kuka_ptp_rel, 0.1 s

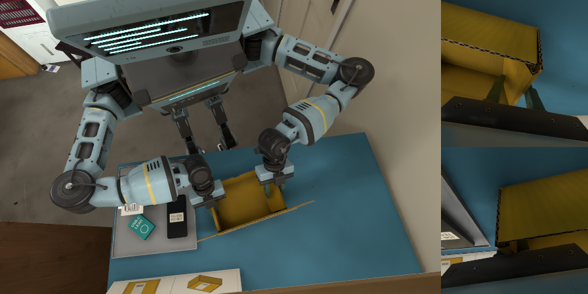R joints 127 27 -107 117 -121 79 -82, 514 -88 24, 50 -4 -87, 4 100 -2, 9. L joints 119 41 -95 120 58 -74 80, 535 130 48, 52 -12 -85, 9 99 -8, 40. Torso joints 379. Base. Camera 618 -31 798, -38 6 -92, 36 93 -9

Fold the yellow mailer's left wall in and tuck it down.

R: GRIP(6.5)
L: PTP_REL {A1 0.24, A2 -1.24, A3 -0.56, A4 -0.36, A5 -0.33, A6 -2.09, A7 0.85}
L: GRIP(36.4)
